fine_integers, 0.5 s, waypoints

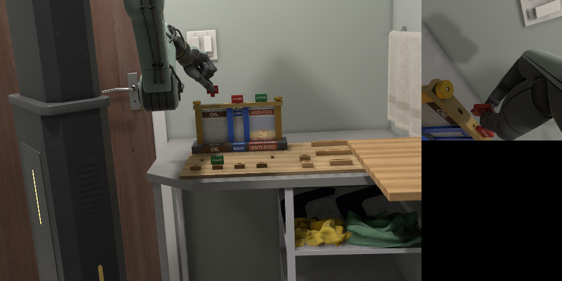R 555 482 240, 49 -31 -81, 69 71 15, 0, tips 19 42 148, 22 63 150, 8 54 76, -13 52 67. Base. Camera -390 -937 444, 53 82 -23, 83 -56 -7
55452,48180,23964,10017,23200,-1201,0,1913,4175,14788,2221,6326,15030,828,5353,7575,-1342,5204,6704,0,0,0

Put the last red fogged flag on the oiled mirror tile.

55872,48605,22282,9978,23190,-1038,0,2132,5329,14465,2443,4970,14527,827,5354,7564,-1341,5212,6706,-15,0,6
